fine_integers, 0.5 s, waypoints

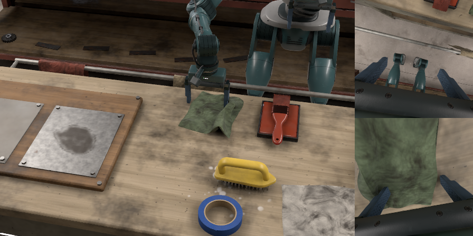R 625 -262 874, 1 2 -100, -2 -100 -2, 110. L 415 25 1058, 0 0 -100, 0 -100 0, 110. Camera 1872 -55 1902, -73 -18 -66, -22 98 -2
62525,-26242,87405,-31212,278,-201,10961,41548,2464,105777,31410,39,27,11000

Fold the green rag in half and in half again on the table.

62102,-23956,91121,-31448,965,-742,10981,41617,2470,105740,31409,38,18,11000
